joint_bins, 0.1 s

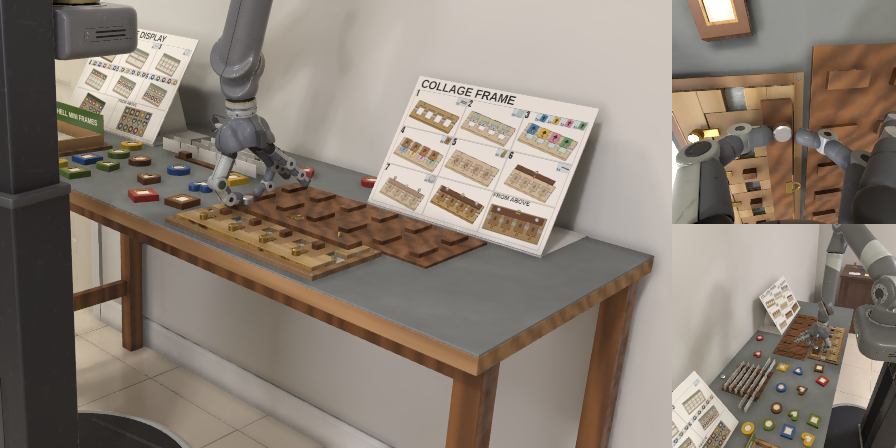R joints 61 56 16 136 35 -22 -59, 316 -221 36, 12 -4 -99, 95 -28 12, 28, tips 0 -27 158, 30 125 157, 0 25 160, -30 124 157. Torso joints 922. Base. Camera -1017 -1186 539, 82 47 -32, 51 -86 6

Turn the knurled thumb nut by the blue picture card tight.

124 126 122 126 103 140 104 47 128 128 128 128 128 128 128 128 128 128 128 128 128 128 128 128
